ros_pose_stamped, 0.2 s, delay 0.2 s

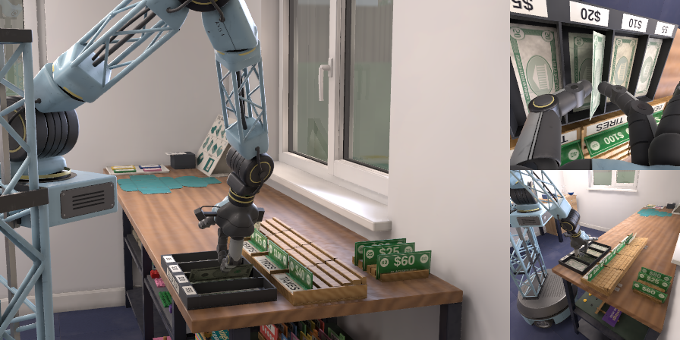R 433 -203 69, 16 40 -91, 54 74 41, 8, tips 0 -17 176, 30 125 157, 0 15 178, -30 125 157. Base. Camera -819 -1223 539, 79 59 -15, 60 -80 0
pose: {position: {x: 0.4327, y: -0.2026, z: 0.0694}, orientation: {x: 0.292, y: 0.931, z: 0.217, w: 0.015}}
gripper: {position: 0.0080}
thumb: {thumb_x: 0.0000, thumb_y: -0.0167, thumb_z: 0.1761}
index: {index_x: 0.0303, index_y: 0.1245, index_z: 0.1572}
middle: {middle_x: 0.0000, middle_y: 0.0146, middle_z: 0.1784}
ring: {ring_x: -0.0303, ring_y: 0.1249, ring_z: 0.1567}
base: {forward: 0.0000, left: 0.0000, turn_left: 0.000}

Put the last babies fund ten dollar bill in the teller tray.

pose: {position: {x: 0.4340, y: -0.2117, z: 0.1397}, orientation: {x: 0.339, y: 0.928, z: 0.149, w: 0.044}}
gripper: {position: 0.0123}
thumb: {thumb_x: 0.0000, thumb_y: -0.0184, thumb_z: 0.1760}
index: {index_x: 0.0303, index_y: 0.1243, index_z: 0.1579}
middle: {middle_x: 0.0000, middle_y: 0.0166, middle_z: 0.1784}
